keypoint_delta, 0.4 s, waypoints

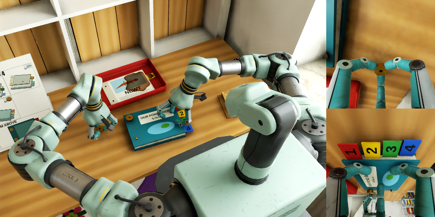R 27 937 718, -39 91 -13, -15 -19 -97, 45, tips 0 -31 133, 27 15 132, -26 15 133. L -229 956 671, 0 100 0, -33 0 -94, 19, tips 0 18 130, 15 -9 129, -16 -8 129. Base. Camera 977, 0 78 63, 100 0 0

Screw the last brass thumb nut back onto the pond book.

R501505500500501503498499494t500498501i504499502m500500500 L541456487501500516498500485t500487492i483510489m518510488 B500500500
